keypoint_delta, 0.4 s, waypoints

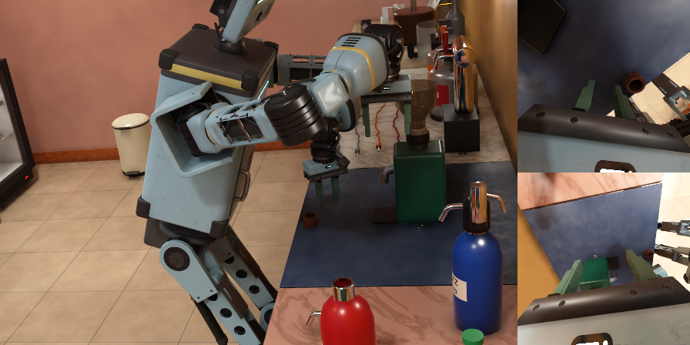R 222 560 1522, -1 100 1, -99 -2 12, 78. L 83 829 1761, -1 100 1, -95 0 -33, 33. Base. Camera 889, -5 38 92, 99 13 0

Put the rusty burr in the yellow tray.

R500500500 L452492475479501493522501508 B500500500
